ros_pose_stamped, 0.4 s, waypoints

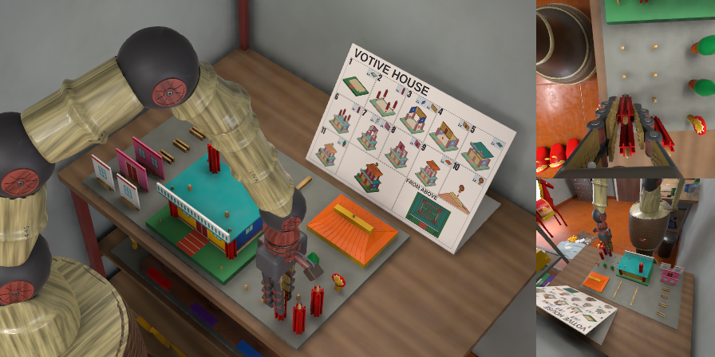R 426 -225 79, 0 0 -100, 100 -7 0, 22. Base. Camera -306 -777 1461, 52 41 -75, 62 -78 0
pose: {position: {x: 0.4262, y: -0.2245, z: 0.0790}, orientation: {x: -0.730, y: -0.683, z: -0.001, w: 0.001}}
gripper: {position: 0.0217}
base: {forward: 0.0000, left: 0.0000, turn_left: 0.000}

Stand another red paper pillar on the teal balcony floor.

pose: {position: {x: 0.4289, y: -0.2162, z: 0.1561}, orientation: {x: -0.730, y: -0.683, z: -0.001, w: 0.001}}
gripper: {position: 0.0192}
base: {forward: 0.0003, left: 0.0001, turn_left: 0.000}
